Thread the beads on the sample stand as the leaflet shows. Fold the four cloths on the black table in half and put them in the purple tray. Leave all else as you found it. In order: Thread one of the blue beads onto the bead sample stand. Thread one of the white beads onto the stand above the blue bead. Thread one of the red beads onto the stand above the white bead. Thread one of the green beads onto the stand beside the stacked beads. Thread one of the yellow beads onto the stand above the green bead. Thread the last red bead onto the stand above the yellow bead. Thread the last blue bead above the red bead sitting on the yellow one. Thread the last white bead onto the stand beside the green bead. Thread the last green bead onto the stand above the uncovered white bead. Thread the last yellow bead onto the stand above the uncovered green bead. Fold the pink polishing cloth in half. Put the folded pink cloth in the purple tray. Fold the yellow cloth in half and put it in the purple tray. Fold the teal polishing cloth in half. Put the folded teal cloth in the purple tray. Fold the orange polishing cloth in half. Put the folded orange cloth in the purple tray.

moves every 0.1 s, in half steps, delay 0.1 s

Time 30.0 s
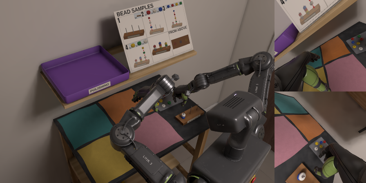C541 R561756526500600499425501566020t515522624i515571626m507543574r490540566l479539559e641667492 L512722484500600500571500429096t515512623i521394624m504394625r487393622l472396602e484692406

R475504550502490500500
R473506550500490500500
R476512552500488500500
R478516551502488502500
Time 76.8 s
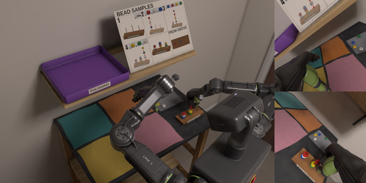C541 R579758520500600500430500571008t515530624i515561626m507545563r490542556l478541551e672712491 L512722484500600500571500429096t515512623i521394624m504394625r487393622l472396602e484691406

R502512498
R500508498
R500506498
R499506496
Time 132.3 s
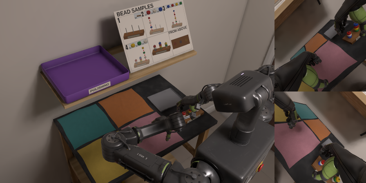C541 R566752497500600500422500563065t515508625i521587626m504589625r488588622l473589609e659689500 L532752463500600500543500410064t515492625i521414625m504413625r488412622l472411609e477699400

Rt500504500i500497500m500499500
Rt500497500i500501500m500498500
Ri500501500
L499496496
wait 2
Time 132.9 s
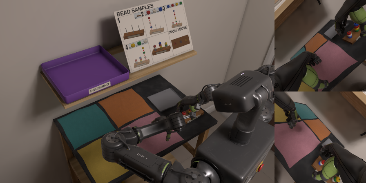C541 R566752497500600500422500563065t515507625i521586626m504587625r488588622l473589609e659689500 L532751463500600500544500410064t515493625i521414625m504413625r488412622l472411609e477699400

hold
B501502499
B507509493
B517519484
R493498497502498500500 B527529476
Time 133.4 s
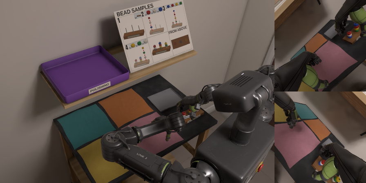C541 R566752497500600500423500564065t515507625i521586626m504587625r488588622l473589609e657689500 L532751463500600500543500410064t515493625i521414625m504413625r488412622l472411609e475698401

B534537471
B538542467
B539543465
B537541467
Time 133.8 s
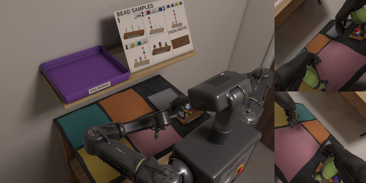C541 R554752497500600501428500569065t515507625i521586626m504587625r488588622l473589609e646689493 L516751467500600500535500406064t515493625i521414625m504413625r488412622l472411609e455699409

B532535472
B524527478
B514517486
B505506495
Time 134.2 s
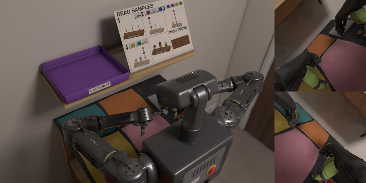C541 R542752500501600500434500575065t515507625i521586626m504587625r488588622l473589609e635690486 L502752472501600500527500404064t515493625i521414625m504413625r488412622l472411609e438698421

hold
hold
hold
hold
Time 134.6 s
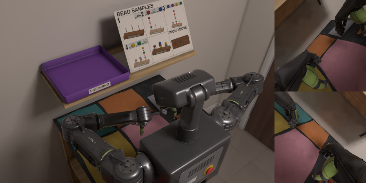C541 R543752500500600500435500576065t515507625i521586626m504587625r488588622l473589609e634690485 L503751472500600500526500403064t515493625i521414625m504413625r488412622l472411609e436698422

hold
hold
hold
hold
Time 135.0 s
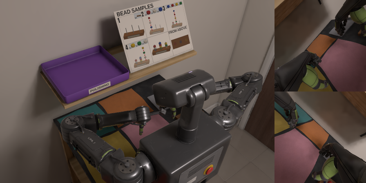C541 R542752500500600500435500576065t515507625i521586626m504587625r488588622l473589609e634689486 L501752473500600500526500403064t515493625i521414625m504413625r488412622l472411609e436699422

hold
R500502498t500499500r500499500l500499500 L497502496t500501500r500501500l500501500
R497508496t500505500i500497500m500498500r500497500l500498500 L495510497t500495500i500503500m500502500r500503500l500502500
R497514496t500503500i500498500m500497500 L497518496t500498500i500502500l500502500
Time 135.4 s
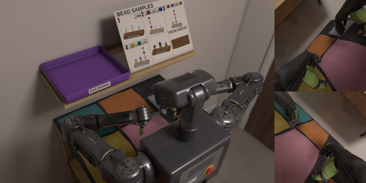C541 R543752500500600500435500576065t515507625i521586626m504587625r488588622l473589609e634690485 L502752473500600500526500403065t515493625i521414625m504413625r488412621l472411609e436699422

R499518496t500509500i500495500r500496500l499499499 L497522496t500492500i500505500m500503500r500504500l500503500
R499524496t500502500i500498500m500497500l499502499 L497526496t500498500i500502500m500503500
R499526494t500508499i500495500m500497500r500497500l499500498 L497528496t500492499i500505500m500503500r500503500l500503500
R499528496t500499500i500499500m500497500l499504498 L497530495t500500499i500501500m500503500
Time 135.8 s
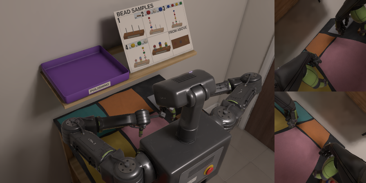C541 R542757500500600500435500576055t515513625i521582626m504584625r488584622l473582611e633691486 L501757472500600500526500403055t515488625i521418625m504416625r488416622l472415609e435701421

R499528496t500507499i500495500r500497500l499499498 L497530495t500492499i500505500m500503500r500502500l500502500
R499528496t500498500i500499500m500498500 L497530496t500502500i500501500
R499526496t499500500m500499500 L498530498t500501500m500501500r500502500l500501500
R499526496t500497500m500498500 L497530496m500501500
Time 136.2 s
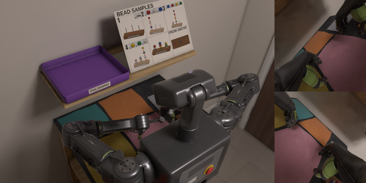C541 R542763499500600500435500576048t515517624i521579626m504581625r488581622l472583609e631693488 L501764472500600500526500403047t515483624i521421626m504420625r488419622l472417609e435705420

R499528496 L499530496
R500530498t500499500 L500528498
R500528498 L500530498
R500526498 L500528498
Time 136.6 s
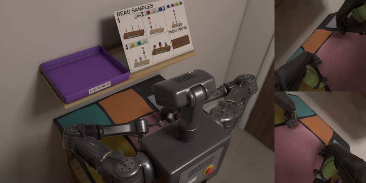C541 R542770499500600500435500576050t515514624i521579626m504579625r488580622l472582609e629695489 L500771472500600500526500403050t515486624i521421626m504420625r488420622l472418609e436709420

R499524496 L499524496
R499518496 L499518496
R500510498 L500510498
R500504498
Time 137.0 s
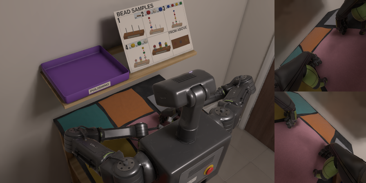C541 R542776499500600500435500576050t515514624i521579626m504579625r488580622l472582609e628697490 L500777472500600500526500403050t515486624i521421626m504420625r488420622l472418609e437712419

L500502498
hold
Rt500501500i500499500r500495500l500495500 Lt500499500i500501500r500505500l500505500
Rt500509499i500495500m500498500r500493500l500493500 Lt500491500i500505500m500502500r500506500l500507500
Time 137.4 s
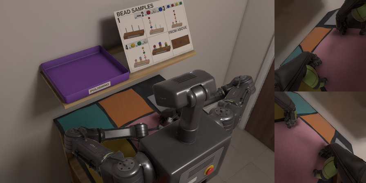C541 R542776499500600501435499576050t515514624i521579625m504579625r488580622l472582609e628697490 L500777472500600500526500403050t515486624i521421625m504421625r488420622l472418609e437713419

Rt501518497i500491499m500496499 Lt501482498i500509499m500504499
Rt502523496i500488498m500494499 Lt502476496i500512498m500506499r500503500
Rt501514497m500494499r500497500l500497500 Lt501481496m500506499r500504500l500503500
Rt499487502i500503500m500502501r500504500l500504500 Lt500493499m500505500r500506500l500505500
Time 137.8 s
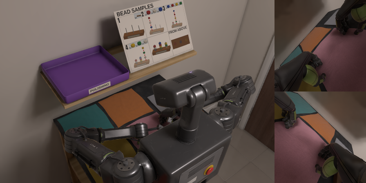C541 R542776499500600501435499576025t516533622i521572625m504574624r488574622l472575609e628697490 L500777472500600500526500403026t516468622i521429624m504426624r488426622l472425609e437713419

Ri500508501 Lt498518503i500492501m500496501r500496500l500495500
Rt499486503i500507502m499502502r500502500l500503500 L501500494t499517504i500492502m500498502r500496500l500496500
Li500494501
Rt500497501 Lt500507501m500499501
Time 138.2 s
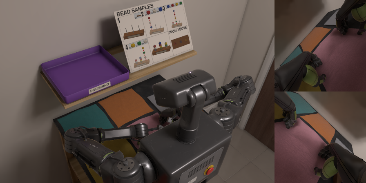C541 R542776499500600501435499576041t515519624i521575626m504575625r488576622l472578609e628697490 L500777472500600501526501403037t515478624i521425625m504425625r488425622l472423609e437713419

R500502500t500499500 Lt500506500
Rt500505500i500498500m500499500r500493500l501493500 Lt500502500i500502500m500502500r500502500l500502500
Rt501510498i500495499m500498499 Lt500499500i500499500m500501500r500505500l500504500
Rt501515497i500493498m500497499 Lt500492499i500503500m500502500l500505500
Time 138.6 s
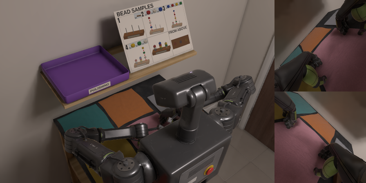C541 R542776499500600501435499576039t515520625i521574626m504574625r488572622l472574609e628697490 L500777472500600501526501403039t515480624i521426625m504426625r488426622l472424609e437713419

Rt501513497i500492498m500496499l500497500 Lt501484497i500506499m500504499
Rt499494501i500500501m500500501r500504500l500504500 Lt501480496i500509499m500505499
Ri500503501 Lt501487497m500505499r500502500l501502500
Rt499493502i500503501m500501501r500501500l500501500 Lt499510503i500499501m500503501r500499500l501499500
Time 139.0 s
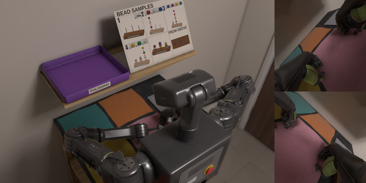C541 R542776499500600501435499576031t515525624i521569625m504573625r488572622l473574609e628697490 L500777472500600501526501403016t516462621i521433624m504428625r488430622l472428609e437713419

Rt500498501m500497501r500499500l500499500 Li500496501m500502501
Rt500503500i500498500m500499500r500494500l500494500 Lm500502501
Rt501508498i500495499m500497499l500495500 Lt500507501
Rt501514497i500492499m500496499r500495500l500495500 Lt500502500m500501500r500504500l500503500
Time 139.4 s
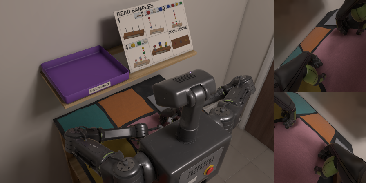C541 R542776499500600501435499576033t515523624i521570625m504572625r488568622l473571609e628697490 L500777472500600501526501403027t515472624i521430625m504429625r488429622l473427609e437713419

Rt502521494i500490497m500494498 Lt500504500i500502500m500504500r500502500l500502500
Rt502520493i500489497m500493498 Lt500502500i501500500m500501500r500504500l500504500
Rt501510497i500493498m500494499r500498500l500498500 Lt500494499i500503499m500503499r500503500l500504500
Rt498485506i500506503m500499502r500501500l500501500 Lt502481495i500508498m500506498
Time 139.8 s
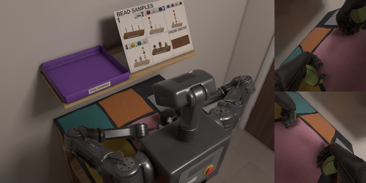C541 R542777499500600500435500576002t517545618i521558622m504567623r488565622l472567609e628697490 L500777472500600501526501403029t515474624i521431625m504429625r488432622l473430609e437713419

Rt498488505i500506502m500502501r500498500l500497500 Lt503469489i499515496m500509497
Rt499485504i500507502m500501502r500502500l500502500 Lt504470486i499516495m500510497r500501500
Ri500506502 Lt502484493i500510497r500503500l500502500
Rt500495501i500502501m500498501r500500499l501500500 Lt498521508i500496503m500499503r500501500l500501500
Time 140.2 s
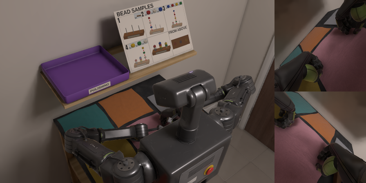C541 R542776499500600501435500576016t515533623i521563624m504566625r488565622l472567609e628697490 L501778472500600500526500403000t517448616i520441623m504439622r488435622l473433609e437713419

Rt500505499i501500500m500501500r500496500l500496500 Lt498517508i500495502m500495503r500504500l500504500
Rt501515497i500496499m500499499 Lt498519507i500495503m500497503r499500500l500500499
Rt502520494i500493498m500497499 Li500494502l500499500
Rt502519493i499491497m500496498 Lt500503501i500497501m500498501r500502500l500501500
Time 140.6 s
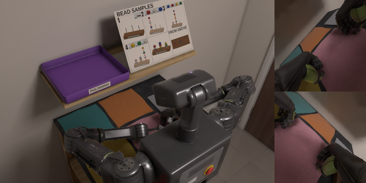C541 R542776499500600501435500576010t516538622i521562624m504565624r488562622l472564609e628697490 L501777472500600500526500403011t515465624i521439625m504438625r487437622l473435609e437713419

Rt502520490i499487495m500493497r500498500l500498500 Lt500496499i500499500m500499500r500505500l500505500
Rt501513494i500491497m500495498 Lt501491498i500502499m500501499
Rt499487505i501504501m500504502
Rt500495503i500498500m500503502r500498499l500498500 Lt501490497i500505499m500502500
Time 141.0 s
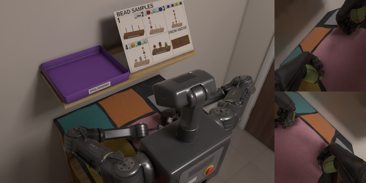C541 R542777499500600500435500576000t516550618i521558623m504559622r488560622l472562609e628697490 L500777472500600500526500403007t515460623i521439624m504438624r487441622l472439609e437713419

Rt499490506i500501502m500500503r500494500l500495500 Lt502482492i500510497m500505499
Lt499504502i500501501m500502501r500505500l500504500
Rt500497503i500500502m500497502r500495500l500495500 Lt499507504i500500501m500503501
Rt500502501i500498501m500496500r500494500l501495500 Li500501501m500502501r500505500l500504500
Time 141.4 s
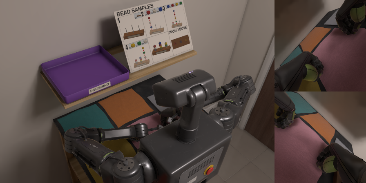C541 R542776499500600501435500576003t515541624i521558625m504560625r488555622l472558609e628697490 L500777472500600500526500403000t516454621i521442624m504441624r487444622l472442609e437713419

Rt500504500i500496500m500495500r500494500l500495500 Lt500501502i500503501m500504501r500506500l500505500
Rt500505500i500495500m500494500r500494500l500495500 Lt500498501r500505500
Rt500505500i500494500m500495500l500495500 Lt500496500i500504500m500505500r500505500l500505500
Rt500504500i500493499m500494500 Lt500495500i500506500m500500499l500505500
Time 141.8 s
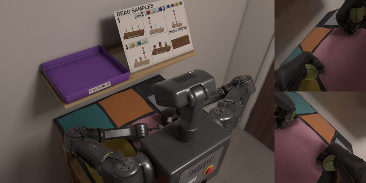C541 R542776499500600501435499576000t515544625i521555626m504555626r488548622l472552609e628697490 L500777472500600501526501403000t515458625i521444626m504443626r487451622l472447609e437713419

Ri500492498m500494500 Li500506500
Rm500494500 Lt500496500i500507499
Rt502516495i499489497m501496498 Lt501490496i500509497m500503499l501500500
Rt504532486i498482492m501492495 Lt503473488i498518492m500509497
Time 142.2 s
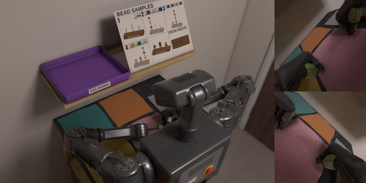C541 R542776500500600501435499576000t514543626i521552626m503551627r488547622l472549609e628697490 L500777472500600501526501403000t515456625i521447627m504443625r487453622l472451609e437713419

Rt507544475i497475488m502489493 Lt506460477i497525488m501513495
Rt508543474i497475487 Lt507458475i497526487m501511495
hold
Lm500511495
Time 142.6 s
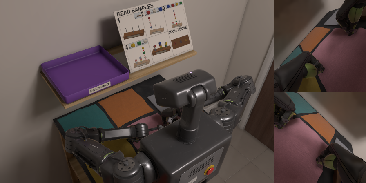C541 R542776499500600501435500576000t516547625i522551626m508549625r488547622l472549609e628697490 L500777472500600500526500403000t513452624i522450626m504447624r487453622l473451609e437713419

Rt505541475m497490494 Lt508462477
hold
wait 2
R500498498 L500498498m503511495
hold
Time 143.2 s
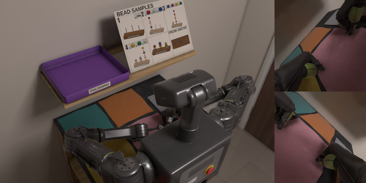C541 R542776499500600501435500576000t516548624i522552626m508549625r488547622l472549609e628697490 L500777472500600500526500403000t513447622i522452625m502447625r487453622l473451609e437713419

hold
Ri496474487 Lm501512494
hold
hold
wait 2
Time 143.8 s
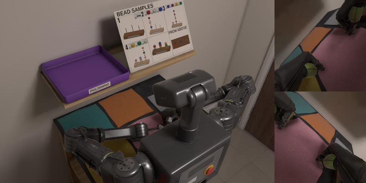C541 R542776499500600500435500576000t516548624i522553626m508549625r488547622l472549609e628697490 L500777472500600500526500403000t513447622i522452625m504447625r487453622l473451609e437713419

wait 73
R499490496 L499490496
R501480496t505539476i496475488 L501482496t507466479i496522488
R501476496t503528485i497483493m497494496r499504500l500504500 L501476496t505478487i497514493m500507496r500497500l499497500
R501478496t501509495i498491496m497499498r500505500l500505500 L501478496t503496497i498505497m500503498r500495500l499495500
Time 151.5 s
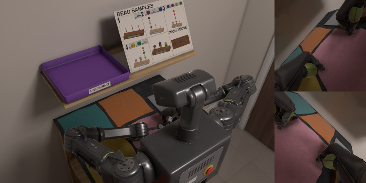C541 R542774499500600500435500576000t516548624i522553627m508549625r488547622l472549609e629697489 L500775472500600500526500403000t513447622i522452625m504447625r487453622l473451609e436712419

R499484494t499481500i501512500m497515501r499520502l498518501 L501486496t502518501i500486501m500487501r500485500l500483500
Rt501468500i502523499m499525502r499527501l499526500 Lt501537502i500471502m500474502r500470501l500476501
R500498498t500460501i501532500m499537502r500530500l500530501 Lt500548502i502459502m499469501r499468500l501468501
Rt500463500i500528501r501529498l502528498 Lt501542501i500469502m500471500r501468499l500471498
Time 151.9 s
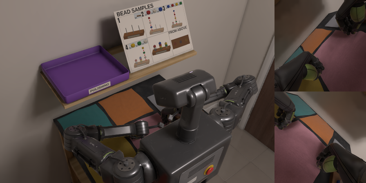C541 R542771499500600500435500576012t515535624i522563626m504562626r487565623l471565610e630696489 L501773471500600500526500403005t513459623i522442626m503435626r487437622l472435610e436710420

Ri500520499m500518499 Li499480499m500482499l501483497
Rt500489499m500510499r500512499l501510496 Lm501490499l500491497
Lt501503500
Ri499501499 Lt501501501i499498499l500497499
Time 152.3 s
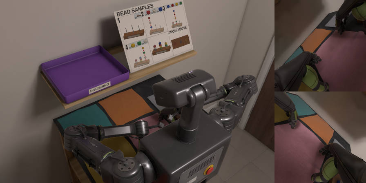C541 R543771499500600500435500576078t515499624i522593626m503591626r487593622l473591608e630696489 L501773472500600500526500403078t514500624i522407627m503407626r488406621l472407608e436710420

hold
hold
R500504498 L500506498
R500512498 L500512498
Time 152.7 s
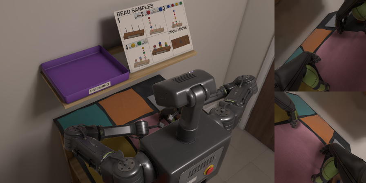C541 R543771499500600500435500576080t514499624i521594625m503594626r487595622l473592608e630696489 L501773472500600500526500403080t515501625i521405626m504405625r488406621l472404607e436710420

R500516498 L500516498
R499516496 L500516498
R499514496 L499514496
R500510498 L497510496
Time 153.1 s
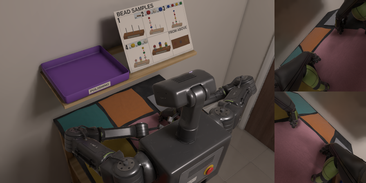C541 R542776499500600500435500576080t514499624i521594625m503594626r487595622l473592608e629697489 L501777471500600500525500403080t515501625i521405626m504405625r488406621l472404607e437713419

R500508498 L498510498
R500510498m501500500 L500512498t500497500i500501500m500501500r500505500l500504502
Lt500492501i500504501m500502501
Rt501503500i500498500m501499500r500498500l499502499 Lt501486501i500507500m500504500
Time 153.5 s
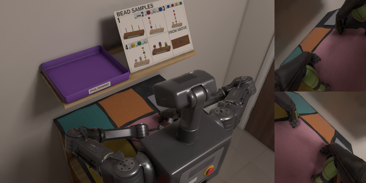C541 R542776499499600502435498576080t514498624i521594625m503594625r487595622l473592608e628698490 L501777472500600501526501403081t514502624i521406626m503406625r488408621l472406608e437713419

Rt501503501 Lt501477500i500511500m501507500r500502500l500502501
Rt501504501r500495500l500498501 Lt502469499i500514500m501509500
Rt501513501i500494501m501496501r500493500l500498501 Lt503459496i500518500m501512500r500502500l500502501
Rt501521500i500490501m501494501 L496512499t503467496m500510500r500505500l500504501
